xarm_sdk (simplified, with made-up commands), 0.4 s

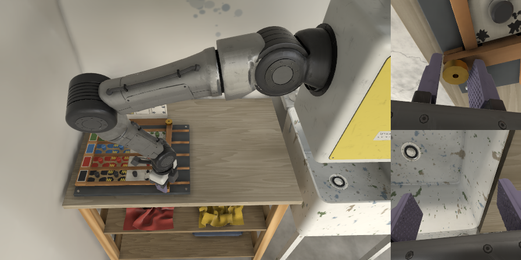R 222 -185 1028, -2 14 -99, -24 96 13, 94. L 131 484 873, 0 0 -100, 88 -48 0, 35. Base. Camera -408 394 1743, 67 -2 -74, -2 -100 0
right.set_servo_cartesian([221.5, -185.0, 1027.8, 172.2, 1.0, -165.9])
right.set_gripper_position(850)
left.set_servo_cartesian([130.6, 484.3, 873.4, -179.9, 0.1, 61.4])
left.set_gripper_position(312)
base.move(0.0, 0.0, 0.0)

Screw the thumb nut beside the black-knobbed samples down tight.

left.set_servo_cartesian([130.6, 484.2, 873.3, -179.9, 0.2, 112.2])
base.move(0.0, -0.2, 0.0)
